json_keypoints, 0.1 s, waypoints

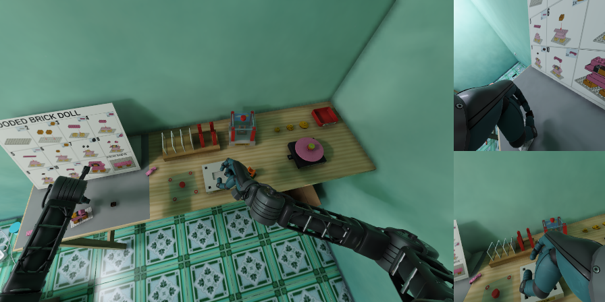R 471 -44 920, 31 67 -67, 91 -42 0, 13, tips 18 27 106, 18 67 108, 7 43 74, -10 40 66. L 529 496 794, 0 0 -100, -19 -98 0, 4, tips 17 -33 107, 18 -59 108, 7 -44 63, -10 -42 56. Base. Head -13 60. Camera 225 -15 1515, 49 -11 -87, -23 -97 0
{"right": {"points": [433.1, -124.9, 1000.3, 455.7, -37.1, 919.9, 485.4, -51.1, 919.7], "thumb": [17.7, 27.3, 106.5], "index": [17.7, 66.9, 107.5], "middle": [6.5, 43.5, 74.0], "ring": [-10.2, 40.5, 66.0]}, "left": {"points": [529.7, 497.1, 914.3, 527.2, 484.8, 794.4, 531.8, 508.2, 794.2], "thumb": [17.4, -32.8, 106.6], "index": [18.2, -59.2, 108.2], "middle": [6.7, -44.1, 63.0], "ring": [-10.1, -41.9, 56.3]}, "base": [0.0, 0.0, 0.000], "head": [-0.227, 1.048]}

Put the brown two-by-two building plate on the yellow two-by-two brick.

{"right": {"points": [433.3, -124.4, 1000.5, 455.6, -36.5, 920.1, 486.1, -50.8, 920.0], "thumb": [17.7, 26.7, 106.3], "middle": [6.5, 43.5, 74.1], "ring": [-10.2, 40.5, 66.1]}, "left": {"points": [518.6, 500.8, 924.8, 514.8, 491.1, 804.8, 523.0, 509.3, 804.8], "thumb": [18.0, -36.9, 103.8], "index": [19.2, -54.1, 105.4], "ring": [-10.1, -41.9, 56.2]}, "base": [0.0, 0.0, -0.001]}
